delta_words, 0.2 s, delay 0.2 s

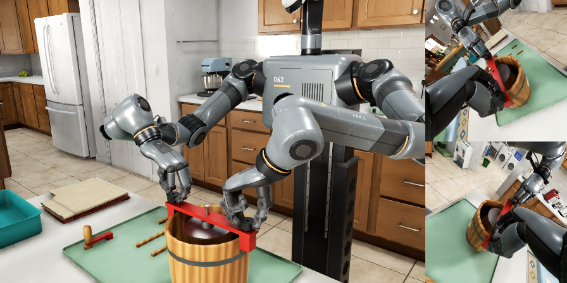R -103 343 797, 0 100 1, 79 0 -61, 23, tips 18 28 123, 25 66 124, 6 71 124, -13 40 64. L 61 340 643, -1 100 1, 80 1 -60, 22, tips 16 -28 123, 25 -68 124, 6 -65 123, -14 -43 56. Camera 576, -1 26 97, 100 3 0

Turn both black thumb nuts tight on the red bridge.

R right 1 up 1 near 2 tipnear 1 ccw 37 close 18t502528490i499490497m500489496r500501495 L up 1 tipaway 0 close 15t502476491i499515496m500510496r500500500
